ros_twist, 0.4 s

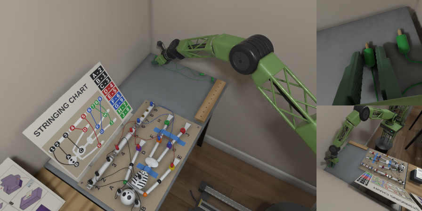R 1273 42 6, 67 24 -70, 34 -94 0, 21. Base. Camera 400 695 979, 47 -38 -80, -62 -78 0

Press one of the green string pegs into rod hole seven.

twist: {linear: {x: -0.001, y: 0.000, z: -0.001}, angular: {x: 0.00, y: 0.00, z: 0.00}}
gripper: {position: 0.000}
cmd_vel: {linear: {x: 0.000, y: 0.000}, angular: {z: 0.000}}
